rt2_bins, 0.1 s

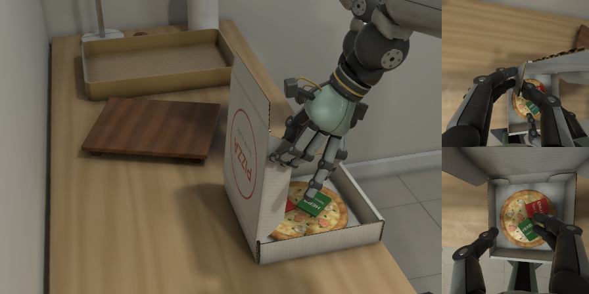R 436 4 147, 37 14 -92, 9 -99 -12, 59, tips 0 -39 145, 23 38 146, 0 38 147, -23 101 131. L 533 104 244, 52 -14 -84, -6 -99 13, 0, tips 0 10 144, 23 -5 146, 0 -6 147, -23 -77 146. Base. Camera 817 842 791, -19 -81 -56, -97 23 -1

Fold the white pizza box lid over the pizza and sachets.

0 130 111 138 123 128 145 134 128 128 128 128 128 128 128 128 128 128 128 128 128 128 128 128 128 128 255 128 128 128 128 130 127 128 128 128 128 128 128 128 128 128
